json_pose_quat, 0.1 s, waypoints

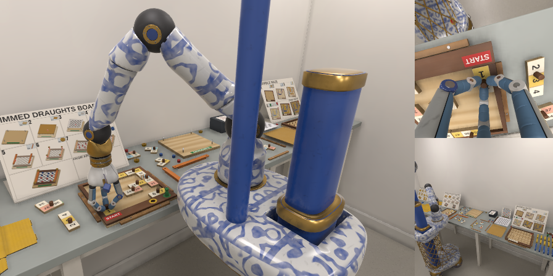R 335 314 31, 0 0 -100, 71 71 0, 12, tips 0 -14 145, 12 7 145, -12 7 145. Base. Camera -388 562 542, 68 -64 -36, -67 -74 3
{"arm": {"position": [0.335, 0.314, 0.031], "rotation": [0.001, 0.382, 0.924, 0.001], "gripper": 0.012, "thumb": [0.000, -0.014, 0.145], "index": [0.012, 0.007, 0.145], "middle": [-0.012, 0.007, 0.145]}, "base": [0.000, 0.000, 0.000]}

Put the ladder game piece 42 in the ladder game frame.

{"arm": {"position": [0.335, 0.314, 0.040], "gripper": 0.020, "thumb": [0.000, -0.019, 0.146], "index": [0.016, 0.010, 0.146], "middle": [-0.016, 0.009, 0.146]}}
